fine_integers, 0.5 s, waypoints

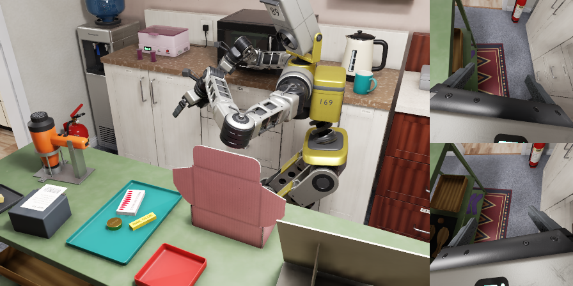R 431 -118 162, 65 11 -75, 17 -98 0, 110. L 430 195 161, 59 -28 -76, -43 -90 0, 110. Base. Camera -60 1431 770, 26 -83 -50, -96 -29 -2
43134,-11779,16209,-28748,-2523,-10825,11000,43024,19486,16057,27416,-6140,10213,11000,0,0,0

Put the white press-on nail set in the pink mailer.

43151,-11688,16175,-28756,-2525,-10803,11000,43042,19567,16022,27445,-6084,10200,11000,625,9,888
